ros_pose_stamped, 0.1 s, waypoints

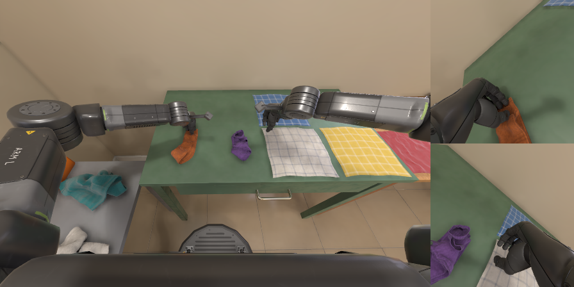R 502 -215 967, 0 0 -100, 100 1 0, 20, tips 15 29 124, 21 64 125, 4 65 125, -13 65 121, -28 67 109. L 561 109 877, -1 0 -100, -100 0 1, 9, tips 15 -34 125, 21 -58 126, 4 -58 125, -13 -57 122, -27 -61 109. Base. Head 0 52. Camera 74 -1 1415, 60 0 -80, 0 -100 0
right_pose: {position: {x: 0.5025, y: -0.2150, z: 0.9668}, orientation: {x: 0.703, y: 0.711, z: -0.003, w: 0.000}}
right_gripper: {position: 0.0200}
right_thumb: {thumb_x: 0.0150, thumb_y: 0.0295, thumb_z: 0.1244}
right_index: {index_x: 0.0214, index_y: 0.0643, index_z: 0.1253}
right_middle: {middle_x: 0.0042, middle_y: 0.0646, middle_z: 0.1254}
right_ring: {ring_x: -0.0127, ring_y: 0.0650, ring_z: 0.1215}
right_little: {little_x: -0.0279, little_y: 0.0669, little_z: 0.1089}
left_pose: {position: {x: 0.5608, y: 0.1089, z: 0.8772}, orientation: {x: 0.709, y: -0.705, z: -0.002, w: 0.002}}
left_gripper: {position: 0.0093}
left_thumb: {thumb_x: 0.0146, thumb_y: -0.0341, thumb_z: 0.1247}
left_index: {index_x: 0.0215, index_y: -0.0583, index_z: 0.1255}
left_middle: {middle_x: 0.0039, middle_y: -0.0583, middle_z: 0.1255}
left_ring: {ring_x: -0.0127, ring_y: -0.0573, ring_z: 0.1220}
left_little: {little_x: -0.0272, little_y: -0.0609, little_z: 0.1092}
base: {forward: 0.0000, left: 0.0000, turn_left: 0.000}
head: {pan: -0.001, tilt: 0.907}

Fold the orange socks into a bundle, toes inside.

right_pose: {position: {x: 0.5023, y: -0.2146, z: 0.9673}, orientation: {x: 0.702, y: 0.713, z: 0.002, w: 0.000}}
right_gripper: {position: 0.0198}
right_thumb: {thumb_x: 0.0150, thumb_y: 0.0296, thumb_z: 0.1244}
right_index: {index_x: 0.0214, index_y: 0.0643, index_z: 0.1252}
right_middle: {middle_x: 0.0040, middle_y: 0.0647, middle_z: 0.1248}
right_ring: {ring_x: -0.0126, ring_y: 0.0651, ring_z: 0.1215}
right_little: {little_x: -0.0278, little_y: 0.0670, little_z: 0.1088}
left_pose: {position: {x: 0.5568, y: 0.1089, z: 0.8752}, orientation: {x: 0.706, y: -0.708, z: -0.001, w: 0.000}}
left_gripper: {position: 0.0000}
left_thumb: {thumb_x: 0.0149, thumb_y: -0.0430, thumb_z: 0.1244}
left_index: {index_x: 0.0205, index_y: -0.0496, index_z: 0.1252}
left_middle: {middle_x: 0.0039, middle_y: -0.0494, middle_z: 0.1251}
left_ring: {ring_x: -0.0128, ring_y: -0.0477, ring_z: 0.1216}
left_little: {little_x: -0.0272, little_y: -0.0529, little_z: 0.1092}
base: {forward: -0.0001, left: 0.0000, turn_left: -0.001}
head: {pan: -0.004, tilt: 0.906}
